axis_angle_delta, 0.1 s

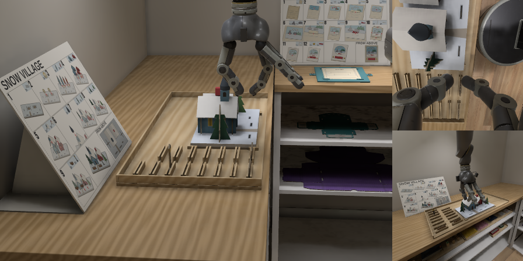R 510 50 158, -3 -1 -100, -100 6 3, 12, tips 0 -19 176, 30 123 159, 0 16 178, -30 124 157. Base. Camera 524 1552 531, 7 -95 -31, -100 -7 -2

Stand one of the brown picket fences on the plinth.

position: -0.5 4.6 -2.0; rotation: 0.69 -0.73 -0.05 0.9; gripper: 1.2; thumb: 0.0 0.0 0.0; index: 0.0 0.3 -0.2; middle: 0.0 -0.1 0.0; ring: 0.0 0.0 0.0
base: 0.0 0.0 0.0
